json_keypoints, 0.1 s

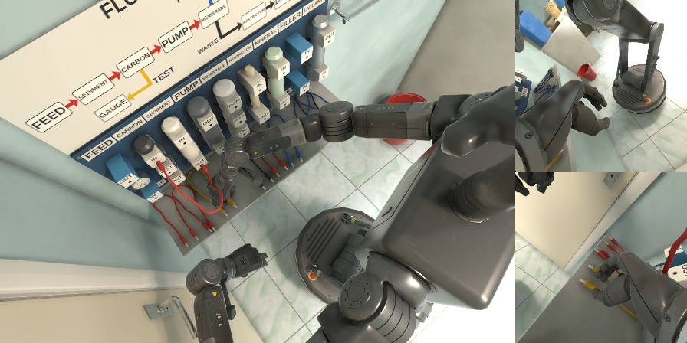R 482 193 45, 0 0 -100, 12 99 0, 21, tips 15 29 124, 24 65 125, 6 65 125, -10 40 66, -21 39 60. L 268 314 62, 0 0 -100, 42 91 0, 21, tips 14 -29 124, 23 -64 125, 6 -65 126, -10 -40 66, -22 -39 59. Base. Camera 151 279 972, 31 -23 -92, -79 -61 -11
{"right": {"points": [481.6, 192.6, 165.4, 479.5, 172.6, 45.3, 484.2, 212.9, 45.4], "thumb": [15.1, 29.3, 124.4], "index": [23.8, 64.8, 125.3], "middle": [6.1, 65.0, 125.4], "ring": [-9.6, 40.2, 66.5], "little": [-21.4, 38.9, 59.8]}, "left": {"points": [268.6, 314.0, 181.5, 276.8, 332.3, 61.4, 259.7, 295.1, 61.6], "thumb": [14.4, -28.6, 124.4], "index": [23.5, -64.3, 124.8], "middle": [6.4, -64.6, 125.8], "ring": [-9.8, -40.4, 65.9], "little": [-21.6, -39.3, 59.3]}, "base": [0.0, 0.0, 0.000]}

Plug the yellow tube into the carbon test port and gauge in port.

{"right": {"points": [481.5, 193.0, 161.1, 479.4, 172.9, 41.1, 483.7, 213.3, 41.1], "thumb": [15.2, 29.1, 124.4], "index": [23.4, 64.0, 124.8], "ring": [-9.6, 40.3, 66.6], "little": [-20.7, 39.3, 59.4]}, "left": {"thumb": [14.4, -28.7, 124.4], "index": [23.5, -64.4, 124.8], "middle": [6.3, -64.6, 125.8], "ring": [-9.8, -40.4, 66.0], "little": [-21.6, -39.0, 58.7]}, "base": [-0.1, 0.1, 0.000]}
